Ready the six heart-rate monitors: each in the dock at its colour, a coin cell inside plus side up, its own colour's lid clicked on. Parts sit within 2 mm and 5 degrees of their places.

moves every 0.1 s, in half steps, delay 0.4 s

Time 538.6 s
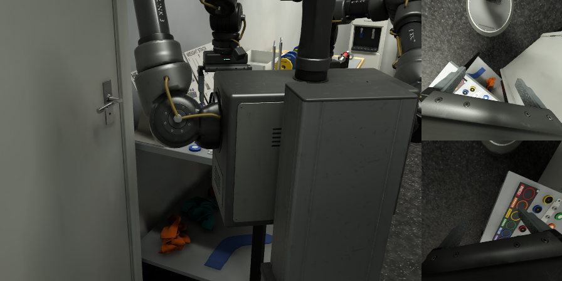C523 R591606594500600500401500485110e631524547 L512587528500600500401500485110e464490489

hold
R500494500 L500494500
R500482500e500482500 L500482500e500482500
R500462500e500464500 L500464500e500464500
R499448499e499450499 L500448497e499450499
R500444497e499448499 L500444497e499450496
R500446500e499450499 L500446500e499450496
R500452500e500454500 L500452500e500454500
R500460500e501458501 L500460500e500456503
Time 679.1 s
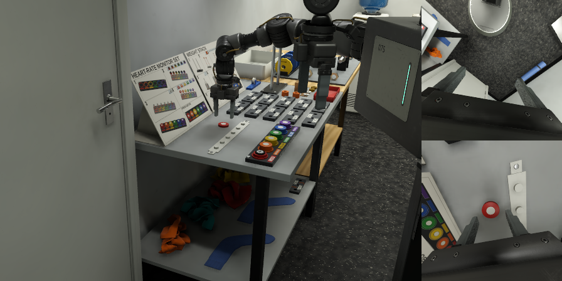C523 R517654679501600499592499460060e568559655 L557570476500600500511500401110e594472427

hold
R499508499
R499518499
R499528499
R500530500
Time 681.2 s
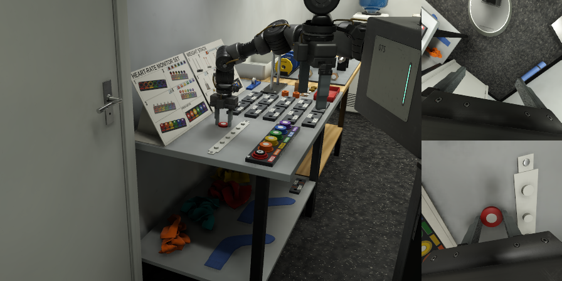C523 R517663679500600500592500460045e566565653 L558570476500600500511500401110e594472427

R528446422
R537474399
R542492387
R541500385
R540500381
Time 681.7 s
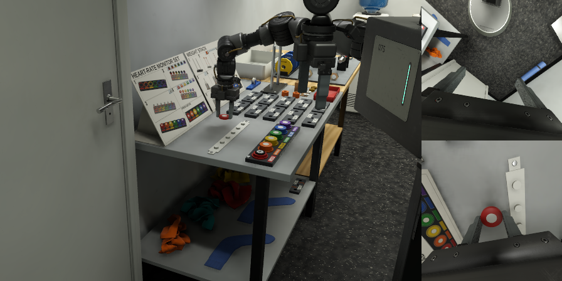C523 R518651675499600500592501460045e572556657 L557570476500600500511500401110e594472427

R541500383
R541500383e489496494 Le500502500
R542502384
R541502383
R542502381
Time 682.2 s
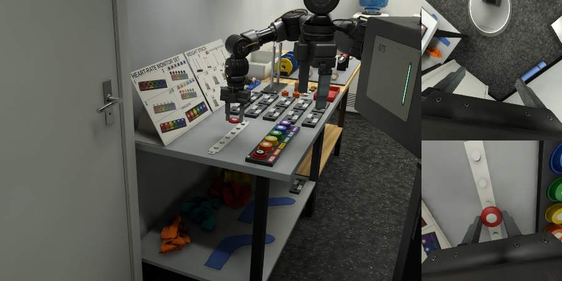C523 R528648649499600500592501460045e582555663 L557570476500600500511500401110e594472427

R542502381
R541500385e433496461 Le500502500
R538502394
R532506408
R524514431
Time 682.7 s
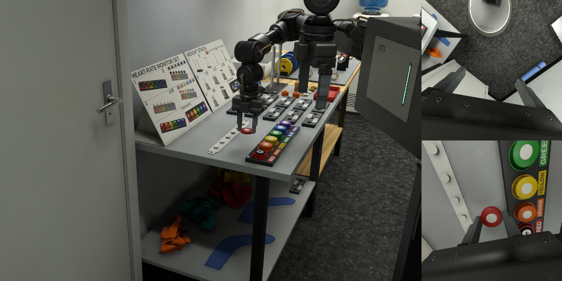C523 R538647621499600500592501460045e577555660 L558570476500600500511500401110e594473427

R516520458
R509518481
R503512494
hold
R500502500
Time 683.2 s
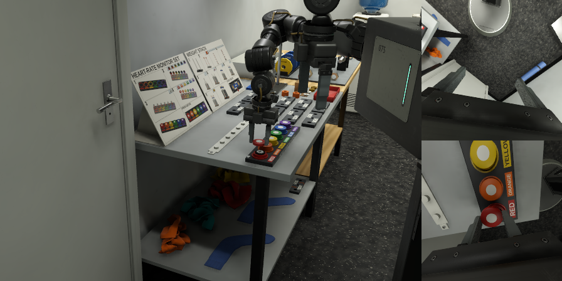C523 R546649597499600500592501460045e561555650 L557570476500600500511500401110e594473427

hold
hold
R499506499
R497510500
R497514500
R499514499
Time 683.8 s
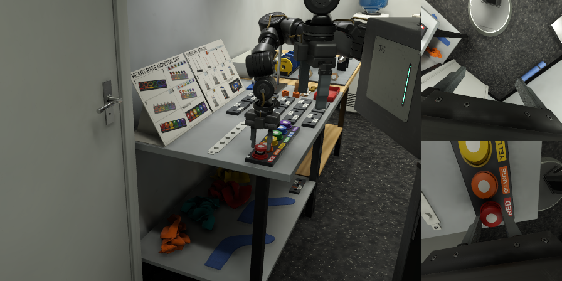C523 R547651594500600500592500460045e559557648 L557570476500600500511500401110e594473427

R500514500
R500514500
R500514500
R500518500
R500522500
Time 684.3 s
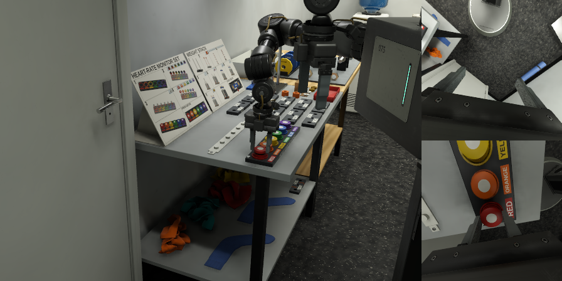C523 R547654594500600500592500460045e559558648 L557570476500600500511500401110e594473427

R500526500
hold
hold
hold
R501514501
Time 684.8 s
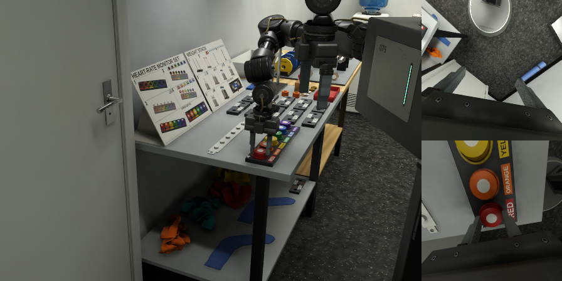C523 R547656594499600500592501460045e559560647 L558570476500600500511500401110e594473427

R501508501499500499510
R501506501
hold
hold
R501494499
R501480499
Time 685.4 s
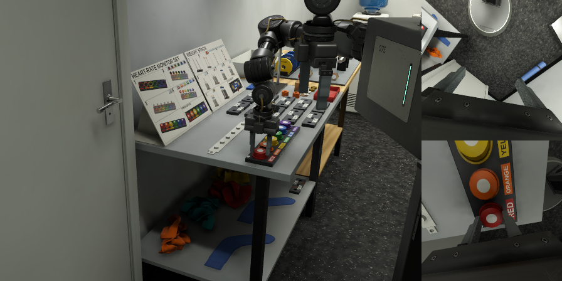C523 R547656594500600500592500460053e559560647 L558570476500600500511500401110e594473427

R501462499500500500505e500472500
R504442499
R510428496
R516416491e503440497
R522414488e502428493
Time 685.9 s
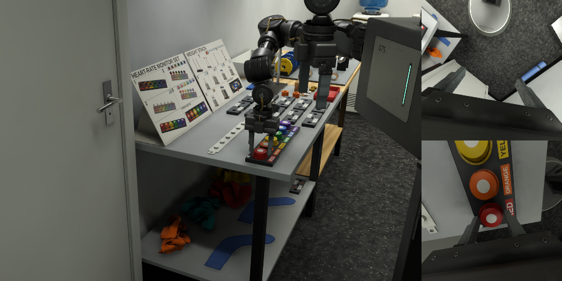C523 R547654594500600499592500460055e559560648 L558570476500600500511500401110e594473427

R523420489e503420489
R522436491e505430487
R514454492e502426482
R510470490500498497500e496406466
R506478495e496380449
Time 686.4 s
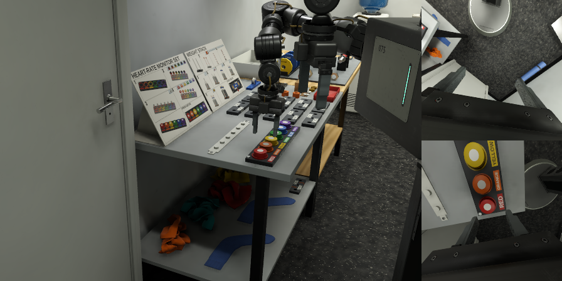C523 R550636593499600500592500460060e560547648 L558570476500600500511500401110e595473427

R503486500500500500500e500406456
R501496501500502500500
hold
hold
R500502503
